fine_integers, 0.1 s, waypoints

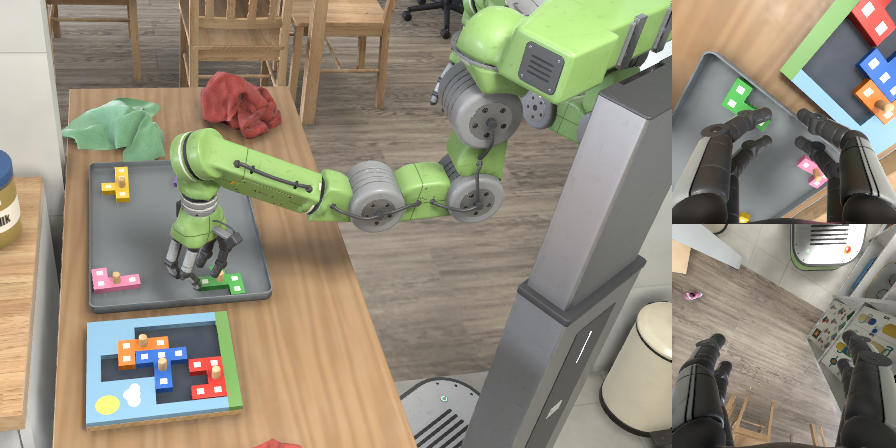R 444 -288 116, 0 0 -100, 0 100 0, 126, tips 18 -74 147, 18 74 147, -18 74 147, -18 -74 147. L 320 573 83, 0 0 -100, -17 99 0, 27, tips 18 22 146, 18 -22 147, -18 -22 146, -18 21 146. Base. Camera -515 1166 1051, 52 -58 -63, -67 -73 12
44356,-28830,11612,-3,-31399,11,12610,1843,-7383,14668,1842,7364,14674,-1842,7364,14674,-1842,-7364,14674,32048,57335,8263,2646,-31288,-40,2727,1846,2158,14647,1842,-2169,14673,-1842,-2174,14625,-1842,2137,14624,0,0,0

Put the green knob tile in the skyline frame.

44340,-28804,11626,-3,-31411,-9,12610,1843,-7381,14669,1842,7362,14675,-1842,7362,14675,-1842,-7362,14675,34373,53510,7371,9394,-29988,52,2725,1847,2165,14646,1842,-2178,14668,-1842,-2103,14601,-1842,2172,14613,-38,6,-2
